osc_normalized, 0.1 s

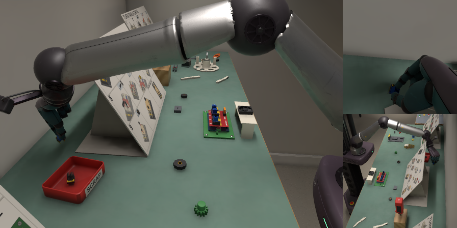R 773 29 908, -4 -17 -98, 87 -49 5, 2, tips 15 34 124, 16 57 125, 7 44 63, -10 42 56, -22 42 51. Base. Camera 350 495 1259, 24 -85 -46, -96 -27 1

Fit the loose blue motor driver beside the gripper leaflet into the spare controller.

[0.000, 0.000, 0.000, 0.000, 0.000, 0.000, 1.00, 0.000, 0.000, 0.000, 0.000, 0.000, 0.000, 0.000, 0.000, 0.000, 0.000, 0.000, 0.000, 0.000, 0.000, 0.000, 0.000, 0.000, 0.000]
